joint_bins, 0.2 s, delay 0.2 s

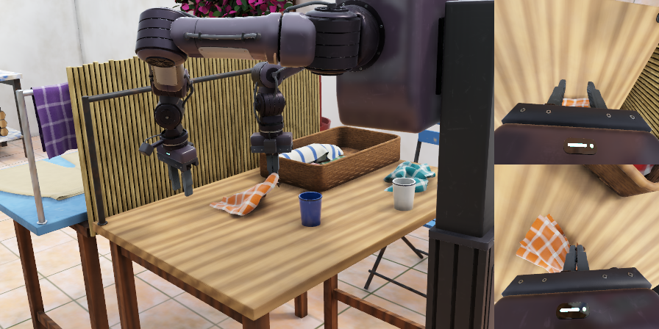R joints 83 29 -105 90 -72 -6 32, 479 -122 82, -1 -1 -100, -87 -48 1, 2. L joints 96 30 -119 81 -55 10 45, 564 149 112, 7 -15 -99, 99 -13 9, 42. Torso joints 794. Camera -448 1068 583, 62 -72 -29, -77 -64 -5

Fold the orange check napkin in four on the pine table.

141 128 119 134 131 137 134 8 128 128 128 128 128 128 128 97 128
